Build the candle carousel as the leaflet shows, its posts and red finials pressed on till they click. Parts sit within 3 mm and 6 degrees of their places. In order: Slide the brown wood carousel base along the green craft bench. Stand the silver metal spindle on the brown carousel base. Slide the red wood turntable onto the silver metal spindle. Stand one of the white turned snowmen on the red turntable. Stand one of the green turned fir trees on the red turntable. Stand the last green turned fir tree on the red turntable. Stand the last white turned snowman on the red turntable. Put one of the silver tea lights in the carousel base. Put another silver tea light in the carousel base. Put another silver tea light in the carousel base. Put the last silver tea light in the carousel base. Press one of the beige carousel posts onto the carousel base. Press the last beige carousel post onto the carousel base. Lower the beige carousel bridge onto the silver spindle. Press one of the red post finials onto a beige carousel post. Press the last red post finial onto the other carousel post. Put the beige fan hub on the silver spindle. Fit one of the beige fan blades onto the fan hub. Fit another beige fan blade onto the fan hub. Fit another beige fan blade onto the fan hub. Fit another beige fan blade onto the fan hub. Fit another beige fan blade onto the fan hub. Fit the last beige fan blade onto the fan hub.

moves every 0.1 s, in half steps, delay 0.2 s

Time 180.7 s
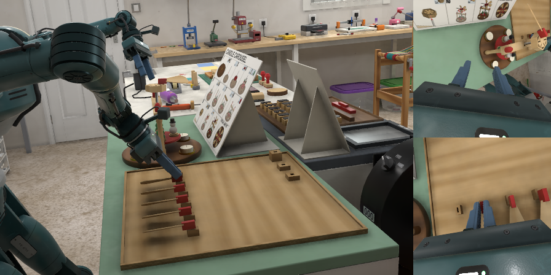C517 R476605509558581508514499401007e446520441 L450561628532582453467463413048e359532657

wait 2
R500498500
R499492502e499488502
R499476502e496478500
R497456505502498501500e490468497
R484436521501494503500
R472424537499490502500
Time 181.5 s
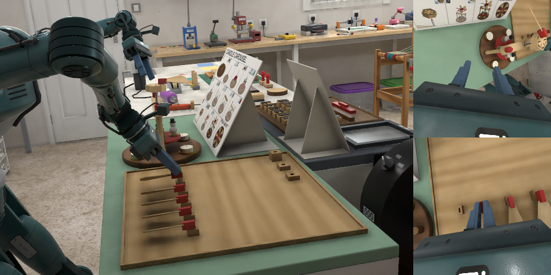C517 R476600509558581509515500401007e445516441 L450561628532582453467463413048e359532657

R458422554498486503500
R450424564498482503500e491446536
R450428573498478503500e491448545
R454430578498478503500e491454545
R462430584499476506500e490458547
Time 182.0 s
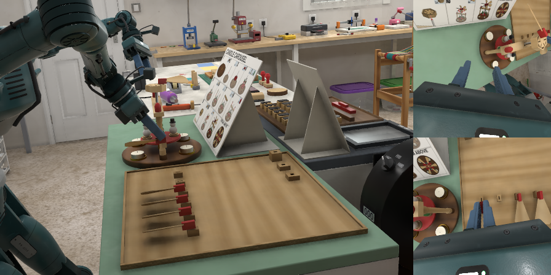C517 R465580524554582515529499404007e442502448 L450561628532582453467463413048e359532657

R470432586499476506500e491466548
R479434591498476503500
R487436593498476503500
R495438596498476503500
R498440598498478503500
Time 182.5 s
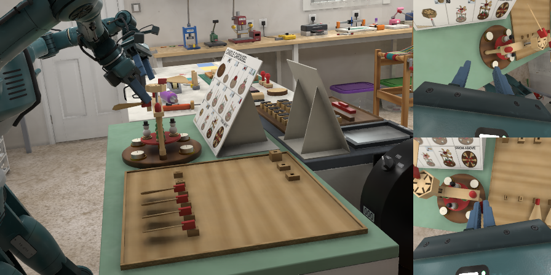C517 R457561548546585524549498413007e441494462 L450561628532582453467463413048e359532657

R499446596498482503500
R499456591499484502500
R501484567500490500500
R503508540500496500500
R502514517
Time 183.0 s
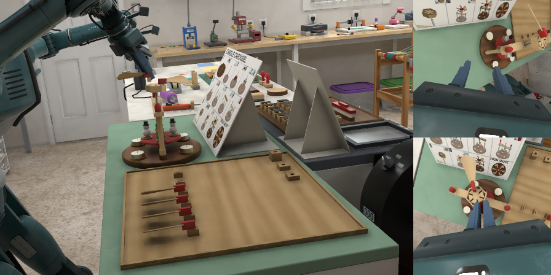C517 R457550572540587529562498422007e439494480 L450561629532582453467463413048e359532657

hold
hold
hold
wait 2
R498504499
R498508499501498498500
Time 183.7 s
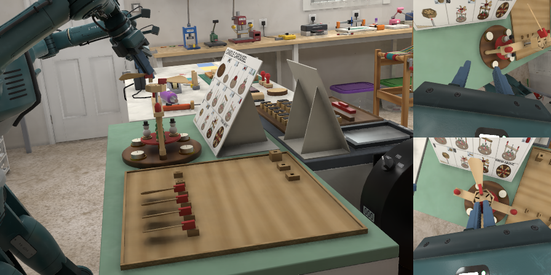C517 R457551574540587530563498422007e439495482 L450561628532582453467463413048e359532657

R499512497
R501512498500500500500
R500512500
R499512502
hold
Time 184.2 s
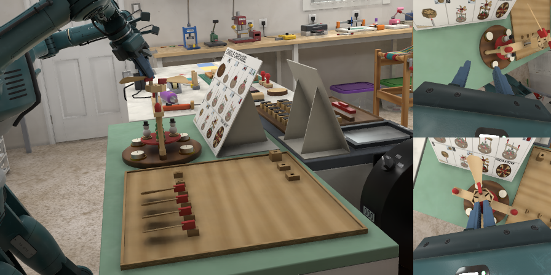C517 R457554573540587530563498422007e440496482 L450561628532582453467463413048e359532657

R500504500
hold
hold
R500502500503500499500
R498504499504502497500e497494496
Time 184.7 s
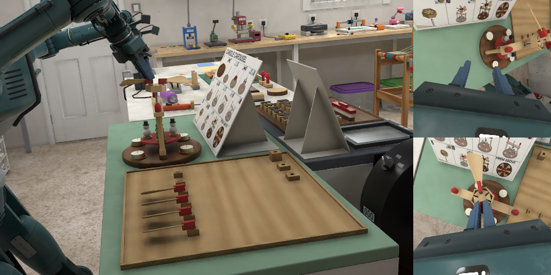C517 R457555574540587530563498423007e440496482 L450561628532582453467463413048e359532657

R497504498504502497500e495490497
R497504498504502497500
R499504497505502496500
R499504497505502496500
R498504499504502497500
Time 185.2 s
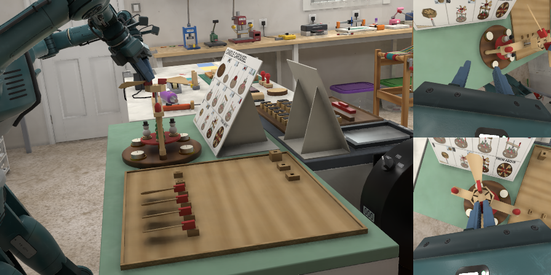C517 R456557573543584533562499421007e440495481 L450561628532582453467463413048e359532657

R498504499504502497500
hold
hold
hold
R500502500500500500514
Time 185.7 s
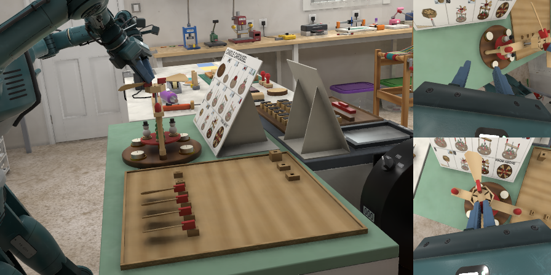C517 R456557573545583534561500421007e440495481 L450561628532582453467463413048e359532657

R500502500500500500504
hold
hold
hold
hold
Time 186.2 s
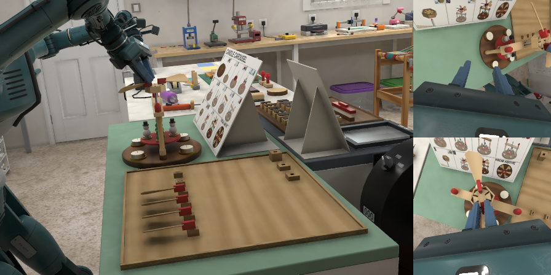C517 R456557573545583534561500421011e440495481 L450561628532582453467463413048e359532657

hold
hold
R489480491
R482462479500500500513
R488466447500502500500
R499484419500504500500
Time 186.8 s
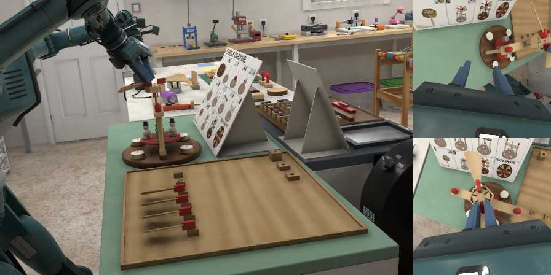C517 R455554572545583534561500421012e439493478 L450561628532582453467463413048e359532657

R512508401500508500500
R518528395499510497500
R518538395499512497500e498508414
R519540393498514499500e493510414
R520540394498514499500e489516414
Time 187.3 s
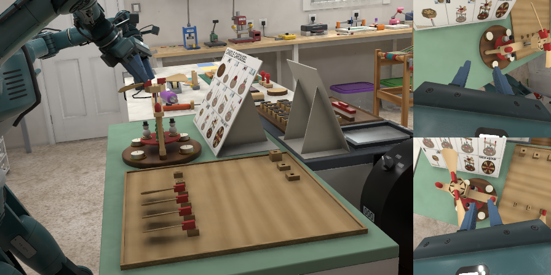C517 R456555548548582532556499417024e439492455 L450561628532582452467463413048e359532657

R520540394499514497500e485524412
R520538394499516497500e481528411
R519540393499516497500e476532411
R518540395499516497500e471536413
R519538396500516496500e464540413
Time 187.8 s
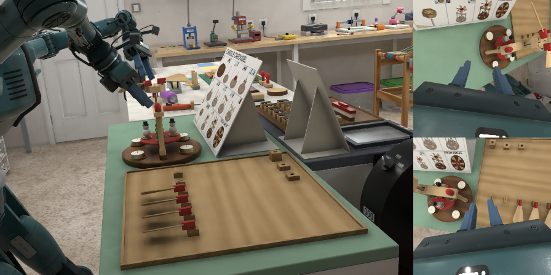C517 R461565519553581525544498410024e434499431 L450561628532582453467463413048e359532657

R520538394500516496500e455546413
R519540393502516497500e444552411
R518540395502514497500e436568414
R519538396500514496500e429582419
R521538393500514496500e414584424
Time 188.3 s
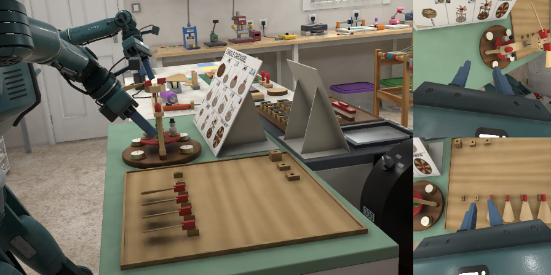C517 R466576491559579519531499405024e420513407 L450561628532582452467463413048e359532657

R521538393500514496500
R519538393500514496500
R519538396502512497500
R524542404502510497500
R527546414500508496500
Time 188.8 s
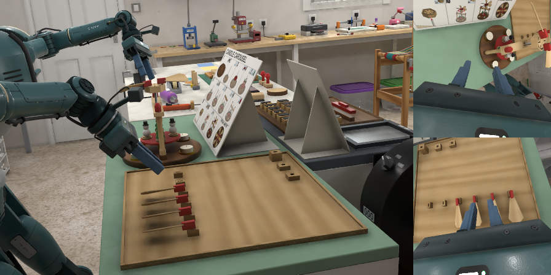C517 R471586463564576512519499402024e396531392 L450561628532582453467463413048e359532657

R528542442
R525532473
R514518492
R504506497500502500500
hold
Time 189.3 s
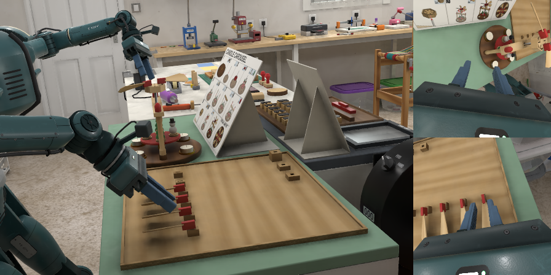C517 R478596447566574510515499401024e391534390 L450561628532582453467463413048e359532657

hold
R511512504
R522524506
R525528505502500501500
R521522503e524504507 Le500498500
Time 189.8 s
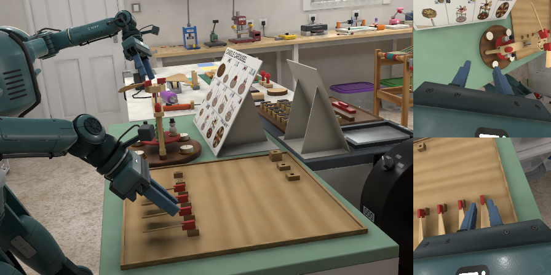C517 R480598447566574509514499401024e395533391 L450561628532582453467463413048e359532657

R519520504
R515520502
R511510501
hold
hold
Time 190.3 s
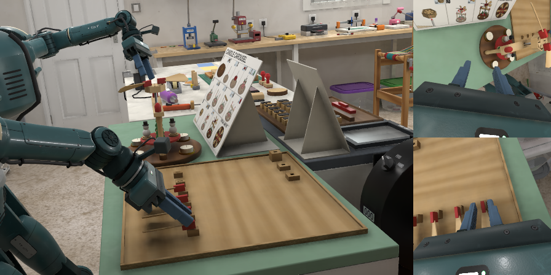C517 R485604448566575510514500401024e400534393 L450561628532582453467463413048e359532657

R500500500500500500476
hold
hold
hold
hold
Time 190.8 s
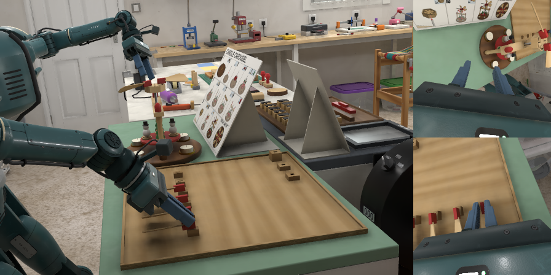C517 R485604448566575510514500401008e400534393 L450561628532582453467463413048e359532657

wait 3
R502498501
R502492501
R502476501
R501458507501498498500
R496442532501492498500
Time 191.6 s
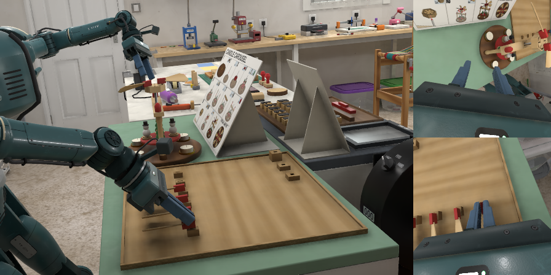C517 R485602448566575509514500401007e400534393 L450561628532582453467463413048e359532657

R490436559500486500500
R485442583500478500500
R482452598500470500500
R482456605500466500500
R481458607499462502500e549474523
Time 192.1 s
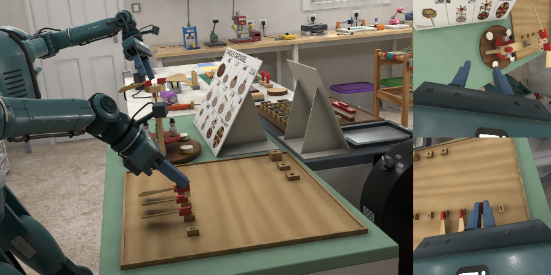C517 R483587465564574520530500405007e404531394 L450561628532582453467463413048e359532657

R482462602499462502500e551468528
R482462598500462500500
R479464594502462501500
R480464592502462501500
R482464589502462501500
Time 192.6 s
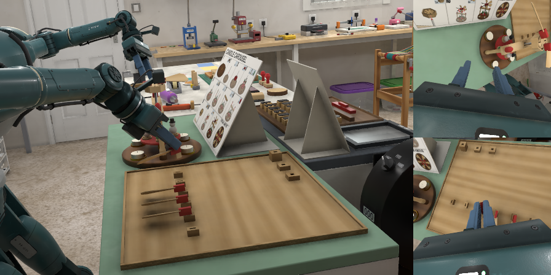C517 R477577492552575540561500421007e417524402 L450561628532582453467463413048e359532657

R481466588500462500500e545468546
R482466586500462500500
R482466586500462500500
R481466588499462502500
R479466587499462502500
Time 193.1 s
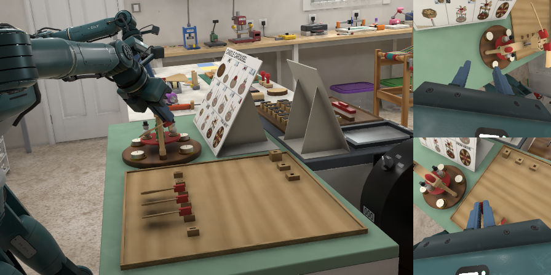C517 R472567516535575556585500447007e429517414 L450561628532582453467463413048e359531657

R478464588502462501500
R479464591502462501500e539486565
R478462593500462500500
R478460596500462500500
R477460597500464500500
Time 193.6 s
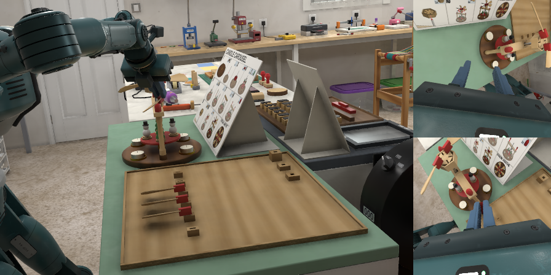C517 R467558540512576564598501480007e441513432 L450561628532582453467463413048e359532657

R478460600500466500500
R478466600500470500500
R479476594500474500500
R485498567
R493516537501496498500
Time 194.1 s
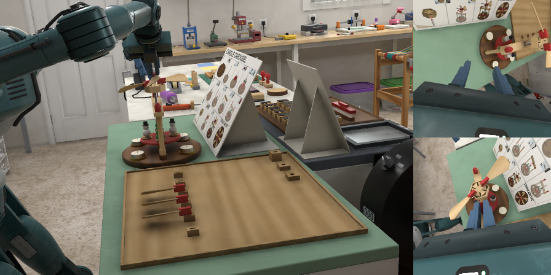C517 R461548567492576564599502511007e448513458 L450561628532582453467463413048e359532657

R499514513
R499506502
R500502500
hold
hold
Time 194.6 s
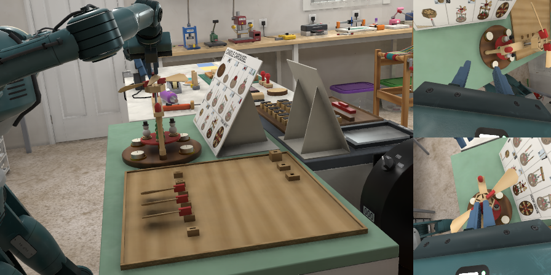C517 R460551572491576564599501512007e449514463 L450561628532582453467463413048e359532657

hold
R501502498497500501500
R501504498496498500500
R500504500
R500506500497500498500
R500508500
R500508500
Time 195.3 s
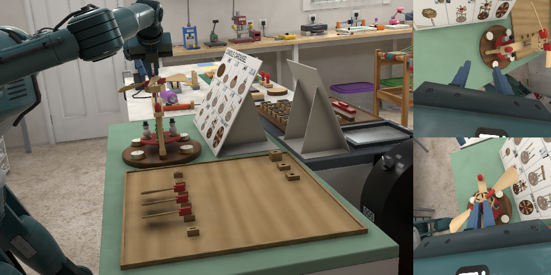C517 R460552572491578562599501513007e449514464 L450561628532582453467463413048e359532657

R500510500
R500512500
R499510502
R499510502
hold
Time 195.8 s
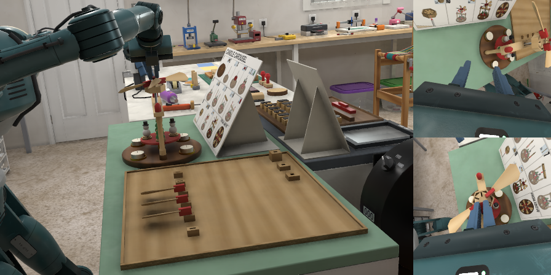C517 R460553572492578562599500513007e449515464 L450561628532582453467463413048e359532657

R499510502
hold
hold
R499502502
R499494502
R499486502
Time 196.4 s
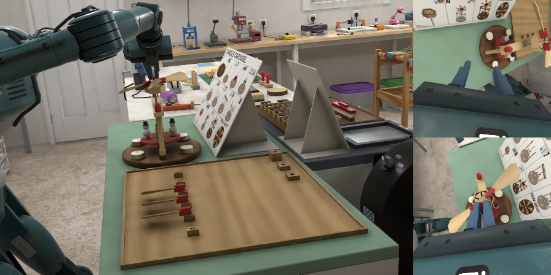C517 R460553572492578562599500513007e449515464 L450561628532582453467463413048e359532657

R500482500
R500488500
hold
hold
hold
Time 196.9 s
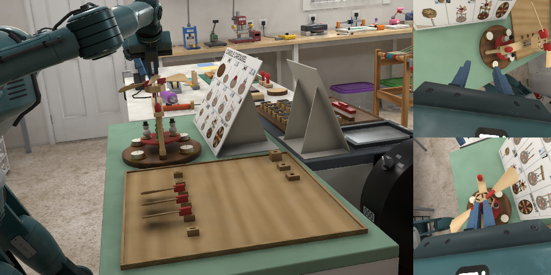C517 R460551572492578562599501513007e449513464 L450561628532582453467463413048e359532657

hold
hold
R501502498498500499500
hold
R499502497496500500500
R499504497496500500500
